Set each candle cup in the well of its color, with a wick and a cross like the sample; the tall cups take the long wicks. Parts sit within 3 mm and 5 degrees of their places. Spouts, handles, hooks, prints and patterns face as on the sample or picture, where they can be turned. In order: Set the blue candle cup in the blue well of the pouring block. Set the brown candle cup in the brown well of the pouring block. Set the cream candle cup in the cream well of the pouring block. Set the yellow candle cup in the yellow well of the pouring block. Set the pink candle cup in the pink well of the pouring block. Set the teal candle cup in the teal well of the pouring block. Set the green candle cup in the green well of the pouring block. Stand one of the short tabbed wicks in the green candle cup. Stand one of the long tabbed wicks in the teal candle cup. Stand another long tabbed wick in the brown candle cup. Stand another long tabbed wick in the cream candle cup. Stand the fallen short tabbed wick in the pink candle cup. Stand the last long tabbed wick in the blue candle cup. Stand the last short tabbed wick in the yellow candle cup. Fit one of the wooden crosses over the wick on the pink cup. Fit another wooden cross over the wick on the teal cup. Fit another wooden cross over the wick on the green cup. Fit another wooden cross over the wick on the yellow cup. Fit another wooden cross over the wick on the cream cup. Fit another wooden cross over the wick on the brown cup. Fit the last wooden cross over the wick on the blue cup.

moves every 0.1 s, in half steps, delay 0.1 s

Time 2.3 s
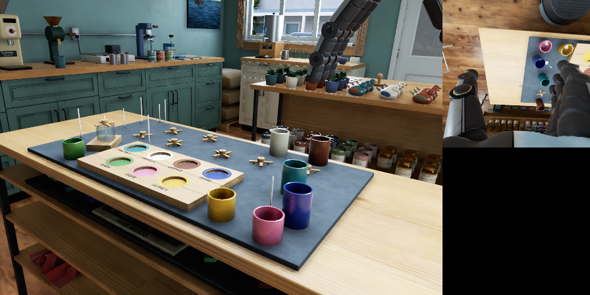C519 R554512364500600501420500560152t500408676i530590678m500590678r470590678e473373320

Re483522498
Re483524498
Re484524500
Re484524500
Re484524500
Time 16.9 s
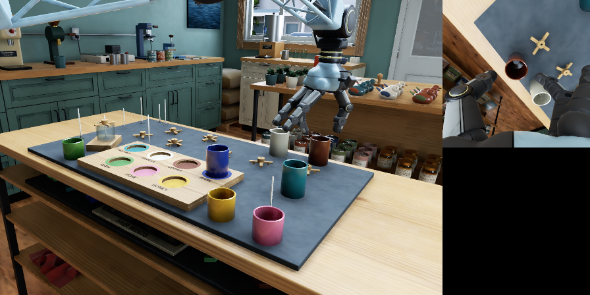C519 R572562475500600500403499474079t500448676i530625657m500550678r470625657e491471396

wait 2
R499510498501500502500t500504500m500496500
R499522494t500507500m500493500
R499534494t500510500m500490500
R500536496t500512500m500489500
R500532500t500512500m500488500
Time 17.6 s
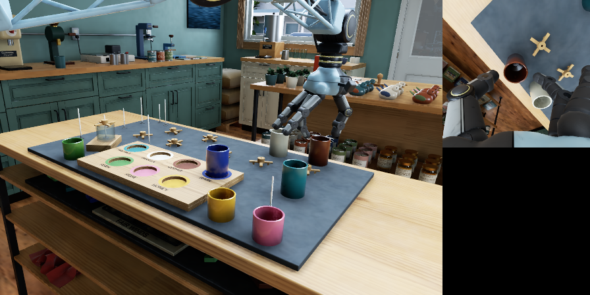C519 R572565474499600500403499474068t500453676i530625657m500544678r470625657e492473395

R500522500t500502500m500497500
R500510500t500505499i500496504m500492499r500496503
Rt500509497i500493506m500485496r500493506
Rt500513497i500493506m500480495r500492506
Ri500492506m500482495r500492506
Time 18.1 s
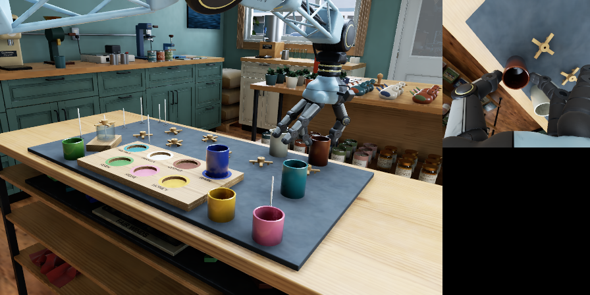C519 R572570474499600500403499474051t500461676i530622660m500535678r470621659e492475395

Rt500514497i500492506m500480495r500492506
Ri500492506r500492505
Ri500492505r500492505
R498490501i500492505r500492505
R497476499i500492505r500492505
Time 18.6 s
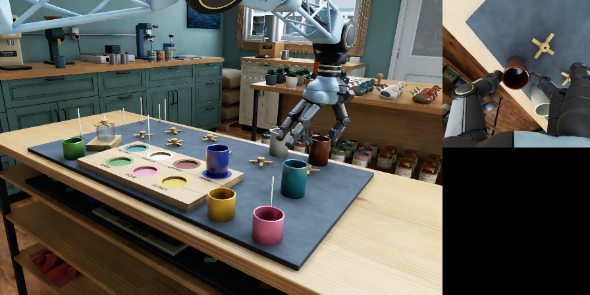C519 R572570474499600500403499474050t500462675i530610669m500535677r470609668e492475395

R484456495i500492505r500492504
R466444492r500492504
R439448486r500493504
R415462484
R401480480
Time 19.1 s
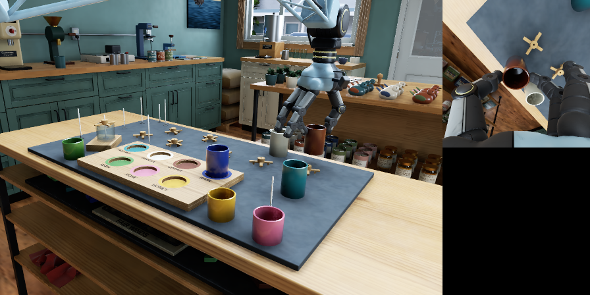C519 R565560473500600500403500474050t500462675i530600675m500535677r470598675e491464389

R394488479
R391492479499502503500
R391492479
R392494480
R392494480
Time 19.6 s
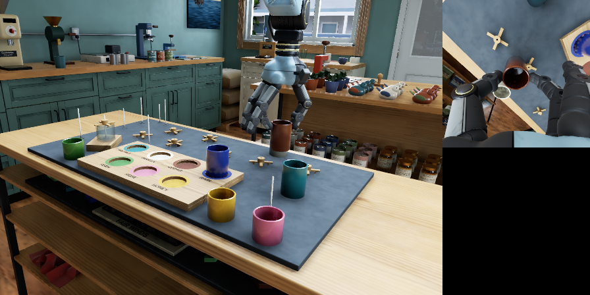C519 R539557468500600500403500475050t500462675i530599675m500535677r470595676e485444376

R392494480
R392492480
R394494479
R394494479
R392494480
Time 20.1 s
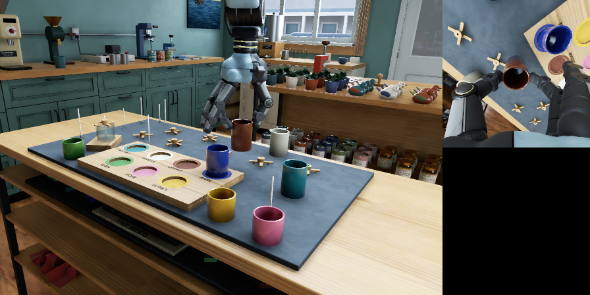C519 R512556463500600500403500475050t500462675i530599675m500535677r470595676e477428370

R392494480
R400498481
R408504483
R427516488
R448526490
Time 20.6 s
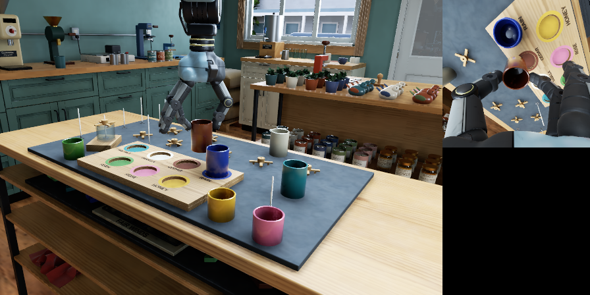C519 R486555459500600500403500475050t500462675i530599675m500535677r470595676e467416369

R472528495
R487522498
hold
hold
hold
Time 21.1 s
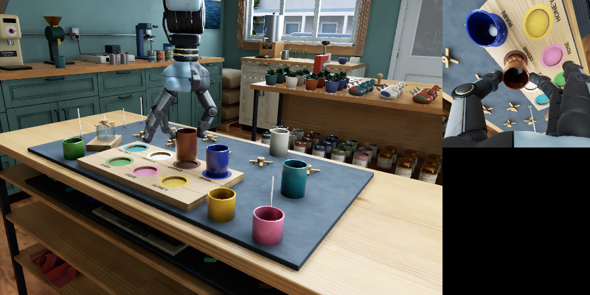C519 R478561458499600500403499475050t500462675i530599675m500535677r470595676e467416371

hold
R500500500
hold
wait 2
R502506499
R501516497
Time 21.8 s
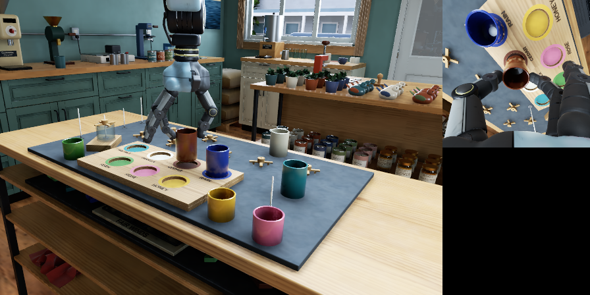C519 R478561458499600500403499475050t500462675i530599675m500535677r470595676e467416371

R501522497
R502520499
R500516500
R500512500
hold
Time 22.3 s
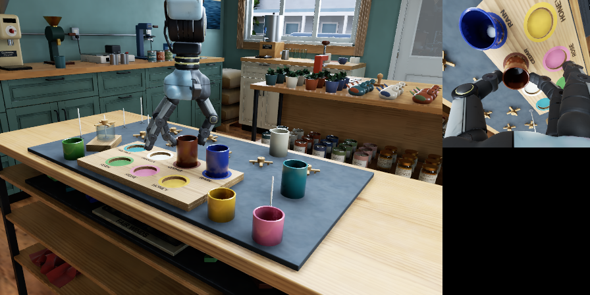C519 R479566457499600500403499475050t500462675i530599675m500535677r470595676e469419373

R500502500
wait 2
R500500500t500510498m500484496
Rt500504499m500495499
Rt500499500m500501500
hold
Rt500499500
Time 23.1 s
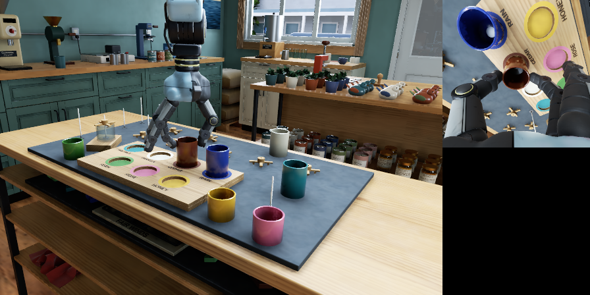C519 R479567457499600500403499475053t500460675i530599675m500537678r470595676e469419373

R500498500t500499500m500501500
R500488500t500497500m500503500
R500474500t500493500i500508495m500508500r500510495
R504452502t500490500i500514491m500510500r500517491
R517440509t500489500i500519487m500511500r500517490
R546446525i500515489r500515490e503502485
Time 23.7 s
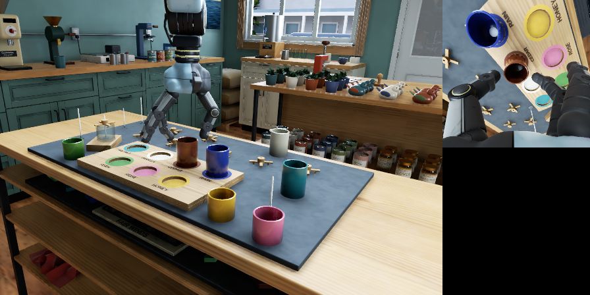C519 R479560458499600500403499474069t500453676i530609669m500545678r470607671e467417371

R574464538i500512491r500512491
R592486549i500507494r500511491
R598500552
R599508554i500501499r500504496
R601510553
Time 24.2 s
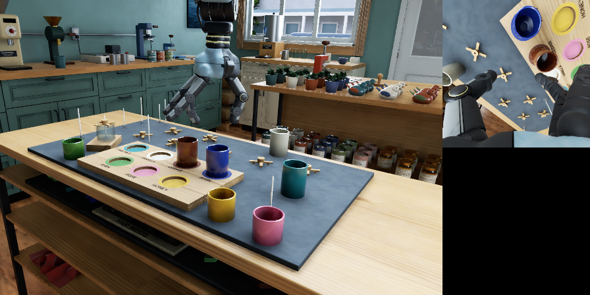C519 R499554468498600500403498475080t500447675i530621660m500550678r470623658e472423372

R601510553
R601510553i500504496
R600510556i500503497
R600512556i500503497
R598512552
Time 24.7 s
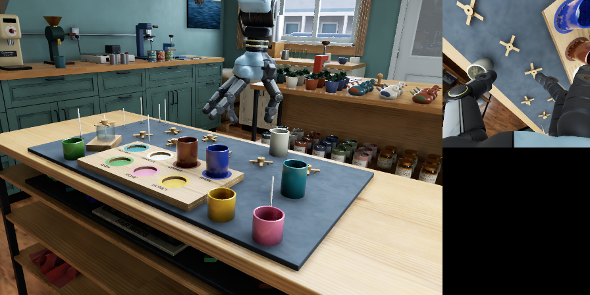C519 R525556481497600499403497475080t500447675i530622659m500550678r470624657e482440383

R591512547i500504496
R575514540
R557518532502498496500
R534520520
R518518511
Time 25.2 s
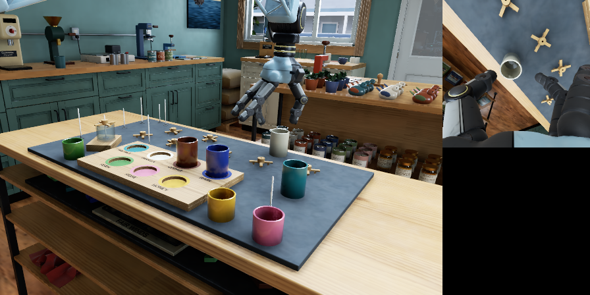C519 R545560491498600500403498474080t500447675i530622659m500550678r470624657e486458397

R506510503
hold
hold
hold
hold
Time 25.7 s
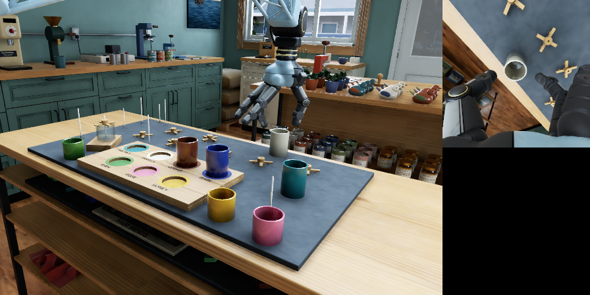C519 R546562492499600500403499474080t500447675i530622659m500550678r470624657e487460398

R500510500t500502500i500503498m500498500
R502520499t500506500m500495500
R500532500497502499500t500509500m500491500
R500536500t500511500m500489500
R498530501t500512500m500488500
R499520498t500511500m500489500
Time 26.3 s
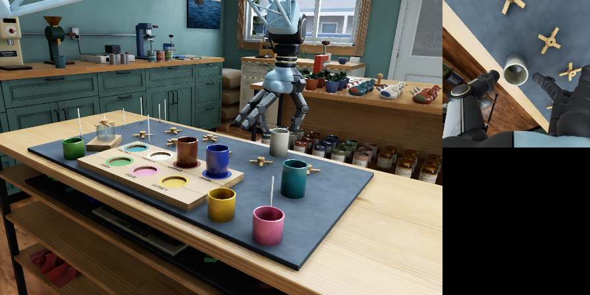C519 R546567492499600499403499475065t500454676i530624657m500543678r470624657e487463400

R499508498t500503500i500499501m500495500r500499501
Rt500506499i500494505m500490498r500495504
R500502500t500511497i500493506m500482495r500493506
Rt500512497i500492506m500481495r500492506
Rt500515497i500492506m500480495r500492506
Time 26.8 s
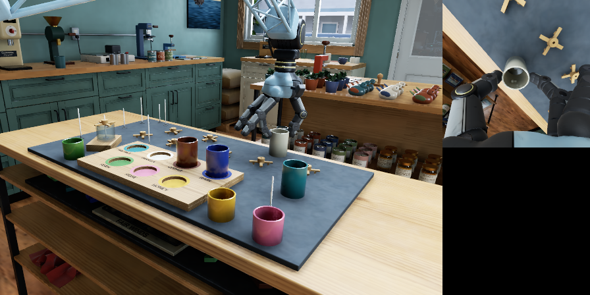C519 R546570491499600499403499475051t500461676i530620661m500535677r470620660e488464400

Rt500514497i500492506r500492506
R500498500i500492505r500492505
R500490500i500492505r500492505
R496476500i500492505r500492505
R476462495i500492505r500492505
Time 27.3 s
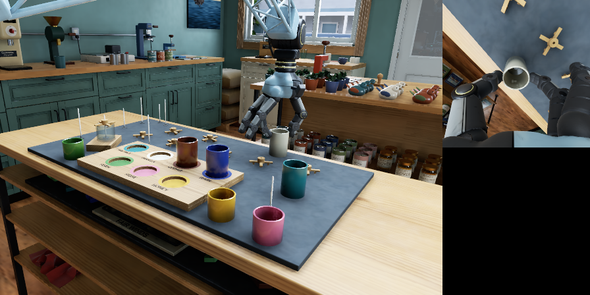C519 R546570491499600499403499475050t500462675i530608669m500535677r470608669e487464400

R454454487i500492505r500492504
R425462481i500493504r500491504
R406474475
R391486474501498502500
R391488474
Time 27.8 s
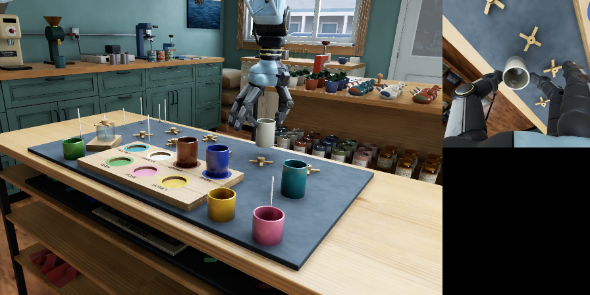C519 R532561488500600499403500475050t500462675i530598675m500535678r470596675e484450392

R390488472
R391488474
R391488474
R391490474
R393490473
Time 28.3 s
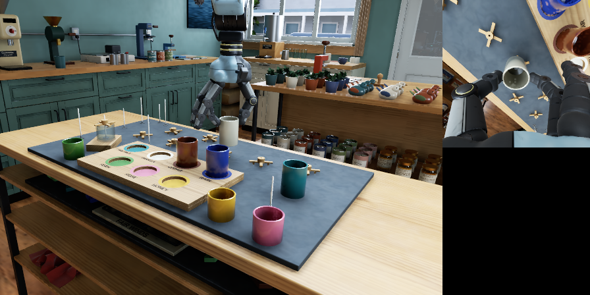C519 R504558482500600500403500474050t500462675i530597676m500535678r470595675e477433385

R391490474
R391488474
R392490476
R398494477
R405500478e474470499
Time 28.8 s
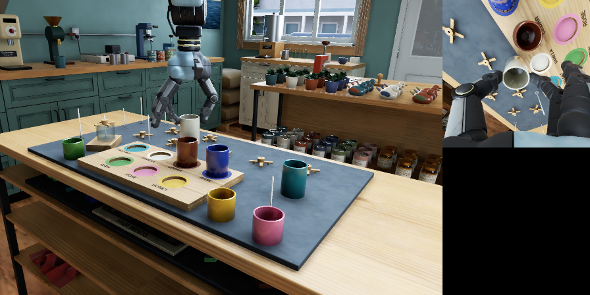C519 R477556476500600500403500474050t500462675i530597676m500535678r470595675e467419383

R423512482
R446524487
R471526493
R487522498
hold
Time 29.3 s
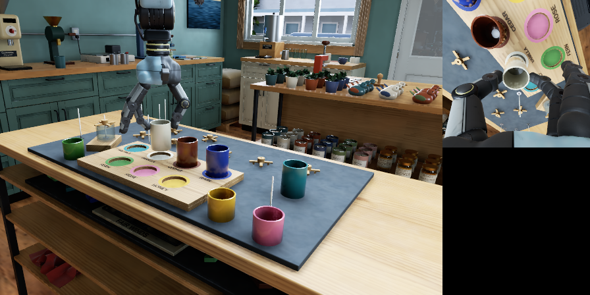C519 R459560472500600500403500474050t500462675i530597676m500535678r470595675e462415385

hold
hold
hold
R500500500
hold
hold
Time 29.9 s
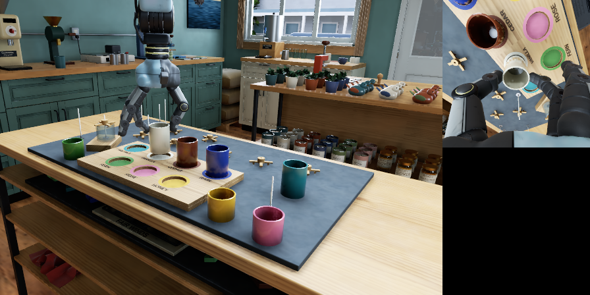C519 R459561472499600500403499474050t500462675i530597676m500535678r470595675e463416385

hold
R499506503
R499514503
R499520503
R498518501
R500516500
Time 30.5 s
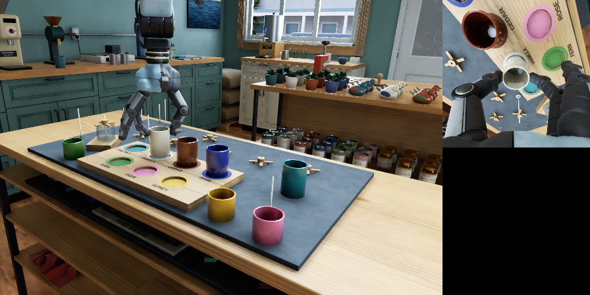C519 R459565473499600500404499474050t500462675i530597676m500535678r470595675e464417387

R500512500
hold
hold
hold
R500502500t500507499m500489498
Rt500499500m500499500
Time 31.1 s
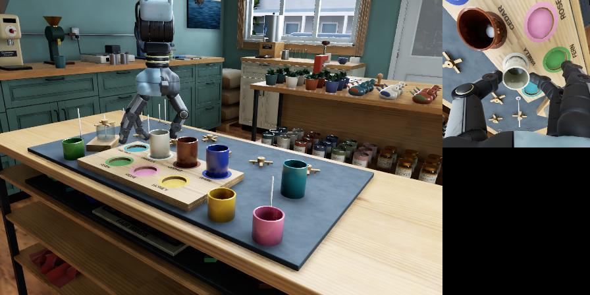C519 R459567473499600500403499474050t500462675i530597676m500535678r470595675e465418388

Rm500501500
hold
Rt500499500m500501500
R500498500i500502499m500501500r500502499
R500488500t500495500i500503498m500505500r500504498
R501474497t500490500i500515491m500509500r500516492
R504458491t500488500i500516490m500511500r500520489
